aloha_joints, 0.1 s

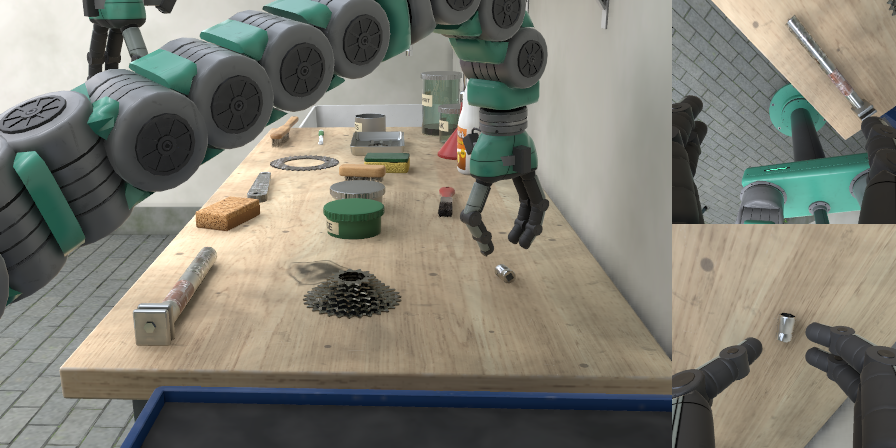R joints -6 22 10 1 -8 34 9, 808 -358 60, 8 -1 -100, 90 -42 8, 36, tips 0 -27 145, 12 26 146, -12 26 146. L joints -15 6 -2 16 4 33 95, 531 49 253, 0 0 -100, -22 -98 0, 126, tips 0 75 145, 12 -74 147, -12 -74 147. Camera -90 -794 379, 75 60 -29, 62 -78 -2
[-0.268, 0.101, -0.038, 0.277, 0.074, 0.577, 1.652, 1.00, 0.000, 0.075, 0.145, 0.012, -0.074, 0.147, -0.012, -0.074, 0.147, -0.097, 0.389, 0.180, 0.021, -0.134, 0.595, 0.163, 0.28, 0.000, -0.027, 0.145, 0.012, 0.026, 0.146, -0.012, 0.026, 0.146]

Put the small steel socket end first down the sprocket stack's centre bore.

[-0.268, 0.101, -0.038, 0.277, 0.074, 0.577, 1.652, 1.00, 0.000, 0.075, 0.145, 0.012, -0.074, 0.147, -0.012, -0.074, 0.147, -0.071, 0.386, 0.162, 0.026, -0.129, 0.595, 0.366, 0.28, 0.000, -0.027, 0.145, 0.012, 0.027, 0.147, -0.012, 0.026, 0.146]
